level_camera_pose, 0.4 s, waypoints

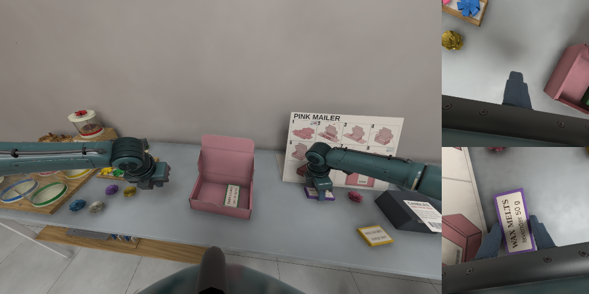R 393 508 358, 35 94 -4, -11 0 -99, 47. L -212 412 325, -2 94 34, 100 0 4, 0. Base. Camera 526, 0 61 79, 100 0 0
R598627339535594496489500401047 L447603331498594534600500504000 B500500500

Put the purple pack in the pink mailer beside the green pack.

R597617340535594496489500401045
